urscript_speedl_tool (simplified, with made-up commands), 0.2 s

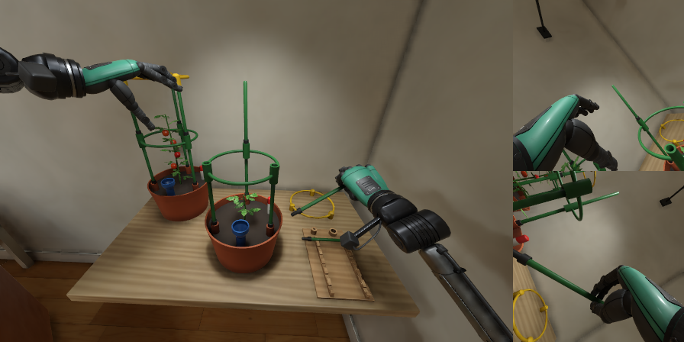R 255 285 434, 23 58 78, -43 -66 61, 6, tips 15 36 124, 23 56 126, 6 58 125, -10 41 57, -22 41 51. L -212 76 439, 45 72 52, -47 69 -55, 95, tips 15 9 124, 21 -101 126, 4 -102 125, -13 -103 122, -28 -101 104. Base. Head -4 19. Camera 574, 1 49 87, 100 -1 0

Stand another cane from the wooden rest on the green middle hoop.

right: speedl(in_tool([-0.047, 0.196, -0.137, -0.29, -0.35, -0.62]), a=5)
right: rq_move(255)
right: set_thumb([0.000, 0.000, 0.000])
right: set_index([0.000, 0.000, 0.000])
right: set_middle([0.000, 0.000, 0.000])
right: set_ring([0.000, 0.000, 0.000])
right: set_little([0.000, 0.000, 0.000])
left: speedl(in_tool([-0.030, 0.153, -0.119, 0.13, 0.09, 0.11]), a=5)
left: rq_move(3)
left: set_thumb([0.000, 0.000, 0.000])
left: set_index([0.000, 0.000, 0.000])
left: set_middle([0.000, 0.000, 0.000])
left: set_ring([0.000, 0.000, 0.000])
left: set_little([0.000, 0.000, 0.000])
set_base([0.000, 0.000, 0.00])
set_head([0.00, 0.00])
